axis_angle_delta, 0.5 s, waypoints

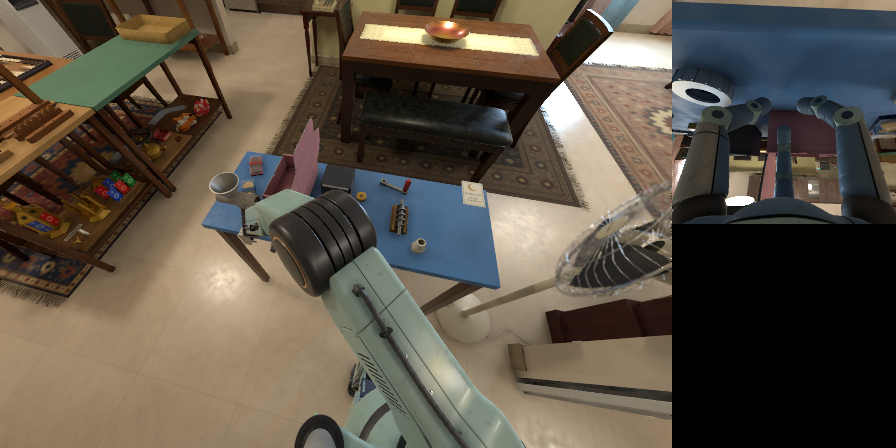R 364 570 817, 55 10 -83, 21 94 25, 34, tips 0 -25 147, 22 13 146, -22 13 147. Base. Camera 35 238 1509, 47 21 -85, 41 -91 0

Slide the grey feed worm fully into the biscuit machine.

position: 0.8 0.1 -0.6; rotation: 0.62 0.07 -0.78 2.5; gripper: 3.5; thumb: 0.0 0.0 0.0; index: 0.0 0.0 0.0; middle: 0.0 0.0 0.0
